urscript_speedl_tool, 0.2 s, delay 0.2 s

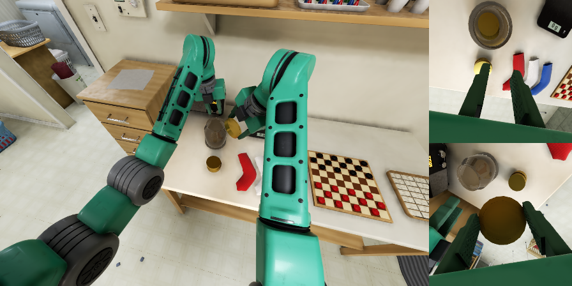R 73 375 352, -27 91 31, 38 40 -83, 66. L 4 427 480, 20 98 8, 97 -19 -12, 32. Base. Camera 699, 0 80 60, 100 0 0

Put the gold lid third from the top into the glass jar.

speedl(in_tool([0.000, 0.000, 0.000, 0.00, 0.00, 0.00]), a=5) # right
rq_move(116) # right
speedl(in_tool([-0.152, 0.048, -0.142, -0.60, 0.29, -0.23]), a=5) # left
rq_move(177) # left
set_base([0.000, 0.000, 0.00])
